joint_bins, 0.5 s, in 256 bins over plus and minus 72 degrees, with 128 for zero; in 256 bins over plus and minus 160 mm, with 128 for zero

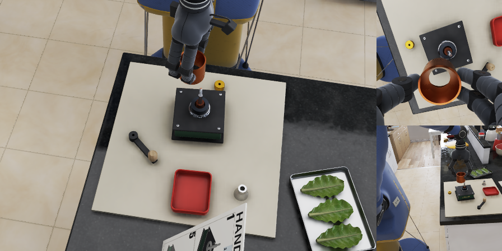R joints 155 12 -125 112 -48 52 -152, 591 47 206, 0 0 -100, 95 -30 0, 50, tips 0 -38 177, 15 35 178, -15 34 178. Torso joints 482. Camera 1299 131 1122, -51 -6 -86, -15 99 2

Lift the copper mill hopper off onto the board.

117 142 135 154 123 105 153 58 128 128 128 128 128 128 128 128 128 128
